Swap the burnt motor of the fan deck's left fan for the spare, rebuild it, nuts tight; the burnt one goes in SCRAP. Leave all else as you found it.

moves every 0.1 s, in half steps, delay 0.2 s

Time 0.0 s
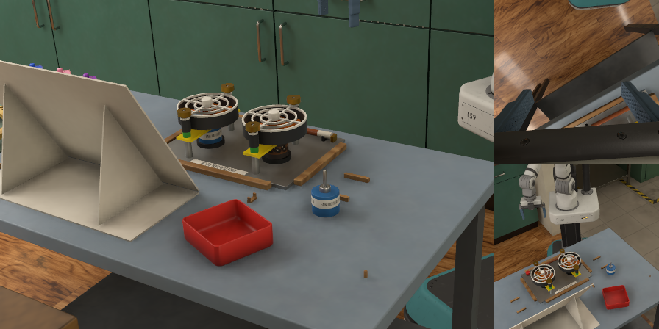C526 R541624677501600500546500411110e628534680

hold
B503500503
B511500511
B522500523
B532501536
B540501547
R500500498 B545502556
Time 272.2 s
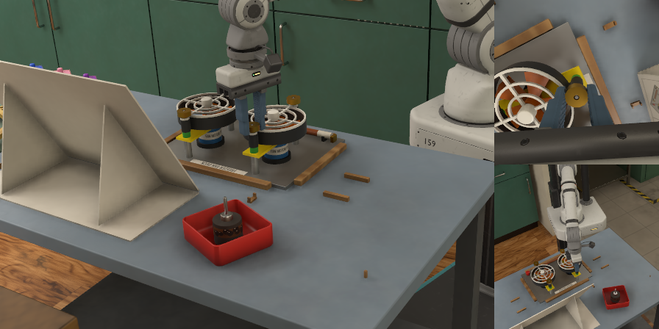C526 R493648592500600501414501449025e566548631

R500500498498564500500
R500500498498562500500
R500500498500562500500
R500500498500564500500
R500500498500564500500
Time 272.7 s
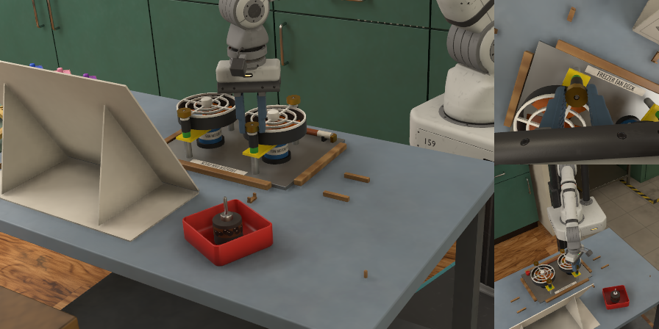C526 R493648591500600500402500519025e566548631

R500500500498560500500
R500500500500538500500
R502500500500516500500
hold
hold
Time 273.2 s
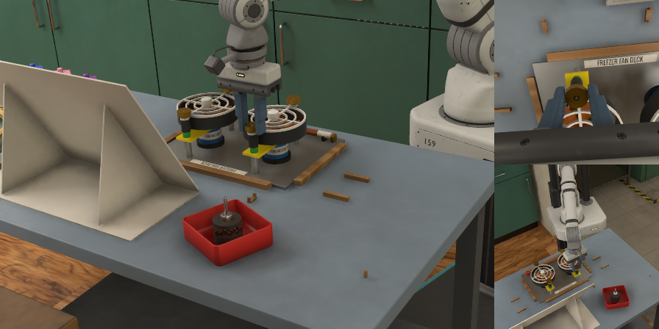C526 R493648591500600500419500558027e566548631

R500500500500502500510
hold
hold
hold
hold
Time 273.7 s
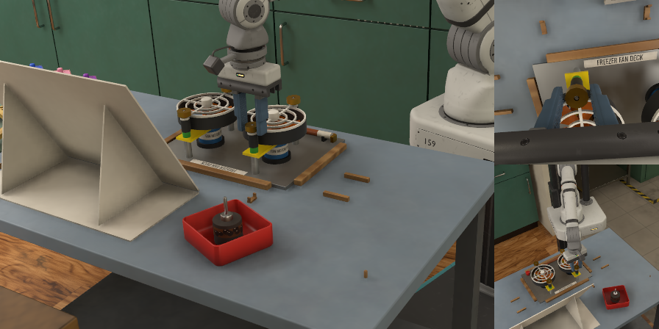C526 R493648591500600500420500560037e566548631

hold
R502480500500500500540
R504458503500500500540
R513438507500500502540
R526428513500500500540
R544428523500500500540
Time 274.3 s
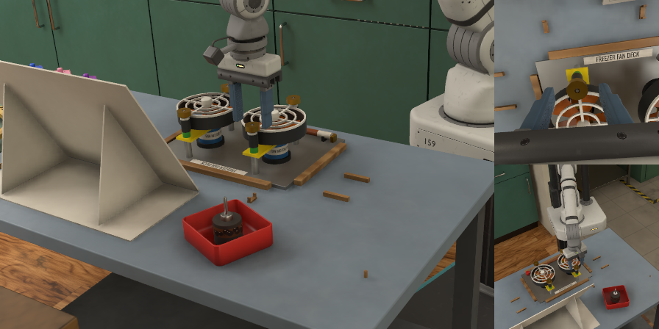C526 R493643592500600500420500560059e567547632

R557434532500500500537
R568444538
R572454539
R572466539
R566478536
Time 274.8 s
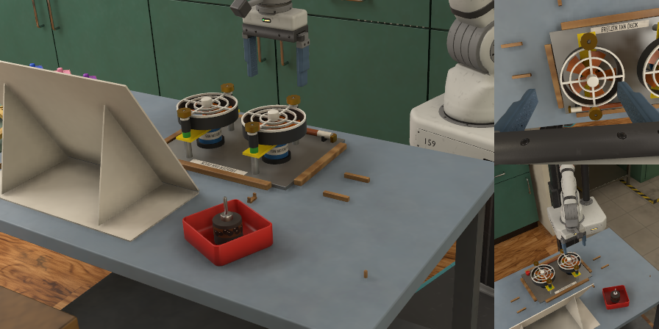C526 R508625599499600500420500560104e583539640

R551488529
R535496519
R518500510
hold
hold
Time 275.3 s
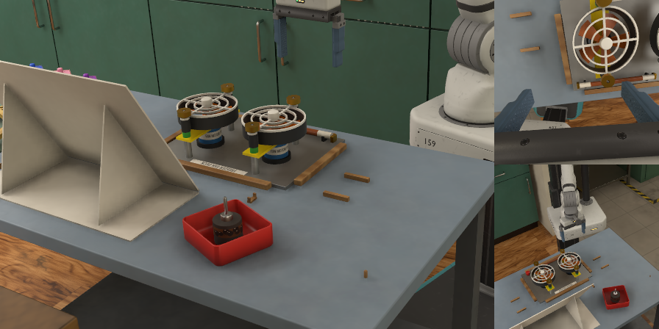C526 R522621607500600500420500560110e600534649

hold
hold
hold
hold
hold
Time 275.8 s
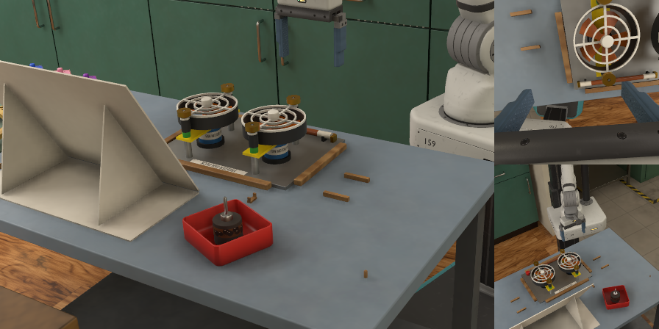C526 R522621607500600500420500560110e600534649

hold
hold
hold
hold
hold
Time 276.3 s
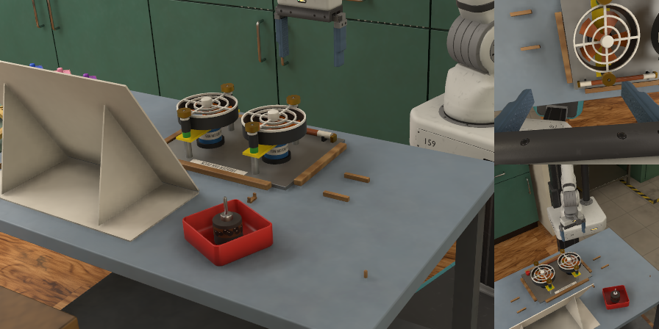C526 R522621607500600500420500560110e600534649

done
